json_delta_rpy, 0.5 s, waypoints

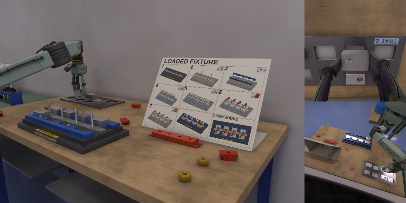R 700 293 935, 0 0 -100, -39 92 0, 60. Base. Camera 448 -1133 1164, 44 87 -22, 89 -46 -2

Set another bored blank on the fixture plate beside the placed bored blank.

{"arm": {"position": {"x": -29.3, "y": -73.9, "z": 19.4}, "rotation": {"roll": -0.2, "pitch": 0.0, "yaw": -27.2}, "grip": 0.42}}
